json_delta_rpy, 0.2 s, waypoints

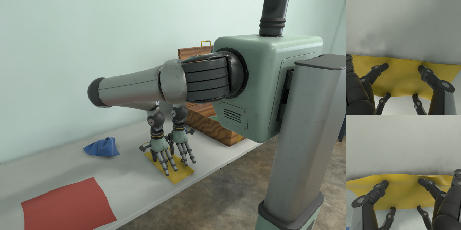R 442 -9 24, -3 6 -100, -100 7 3, 65, tips 0 -42 145, 23 102 129, 0 40 146, -23 102 129. L 449 97 22, -4 -5 -100, 100 -8 -3, 65, tips 0 42 145, 23 -103 129, 0 -40 147, -23 -103 129. Base. Camera -296 643 684, 70 -59 -41, -64 -77 2

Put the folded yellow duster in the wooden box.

{"right": {"position": {"x": -0.5, "y": 0.3, "z": -2.8}, "grip": 0.52, "thumb": {"thumb_x": 0.0, "thumb_y": 0.2, "thumb_z": 0.0}, "middle": {"middle_x": 0.0, "middle_y": 0.4, "middle_z": 0.0}, "ring": {"ring_x": 0.0, "ring_y": 0.5, "ring_z": -0.5}}, "left": {"position": {"x": 0.3, "y": -0.4, "z": -3.8}, "rotation": {"roll": 0.0, "pitch": -0.1, "yaw": 0.0}, "grip": 0.52, "thumb": {"thumb_x": 0.0, "thumb_y": 0.3, "thumb_z": 0.0}, "index": {"index_x": 0.0, "index_y": -0.1, "index_z": -0.1}, "middle": {"middle_x": 0.0, "middle_y": 0.2, "middle_z": 0.0}, "ring": {"ring_x": 0.0, "ring_y": -0.1, "ring_z": 0.3}}, "base": {"forward": 0.1, "left": -0.1, "turn_left": 0.0}}
